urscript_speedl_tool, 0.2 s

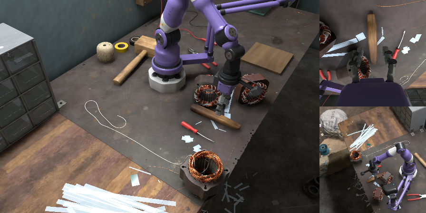R 209 637 662, 0 100 0, -56 -1 -83, 49. Camera 709, 0 69 72, 100 0 0

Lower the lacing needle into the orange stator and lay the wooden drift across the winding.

speedl(in_tool([0.000, -0.001, 0.025, 0.00, 0.00, 0.00]), a=5)
rq_move(101)
